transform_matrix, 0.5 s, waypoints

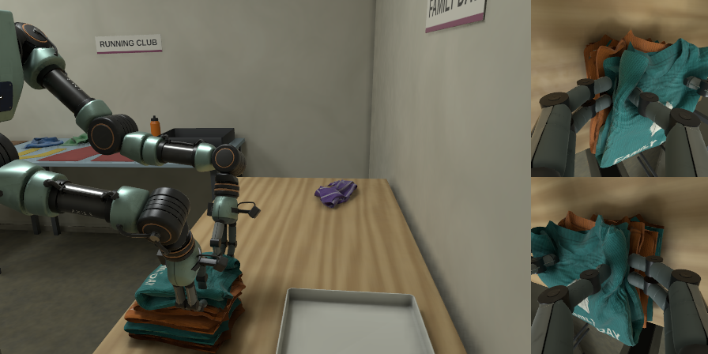R 628 -32 118, -1 47 -88, 2 -88 -47, 18, tips 0 -18 145, 12 17 146, -12 17 146. L 624 106 118, 1 -44 -90, 1 -90 44, 18, tips 0 18 145, 12 -17 146, -12 -17 147. Base. Camera 939 -703 565, -23 93 -28, 97 24 -3
right matrix: 1.000 0.018 -0.006 0.628 0.019 -0.884 0.467 -0.032 0.003 -0.467 -0.884 0.118; gripper: 0.018; thumb: 0.000 -0.018 0.145; index: 0.012 0.017 0.146; middle: -0.012 0.017 0.146
left matrix: 1.000 0.014 0.009 0.624 0.016 -0.899 -0.438 0.106 0.002 0.438 -0.899 0.118; gripper: 0.018; thumb: 0.000 0.018 0.145; index: 0.012 -0.017 0.146; middle: -0.012 -0.017 0.147
base: 0.000 0.000 0.000

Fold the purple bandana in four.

right matrix: 1.000 0.018 -0.006 0.627 0.019 -0.904 0.427 -0.039 0.002 -0.427 -0.904 0.120; gripper: 0.033; thumb: 0.000 -0.026 0.146; index: 0.012 0.024 0.147; middle: -0.012 0.025 0.147
left matrix: 1.000 0.018 0.006 0.624 0.019 -0.913 -0.407 0.112 -0.002 0.407 -0.913 0.120; gripper: 0.031; thumb: 0.000 0.025 0.146; index: 0.012 -0.025 0.146; middle: -0.012 -0.024 0.147
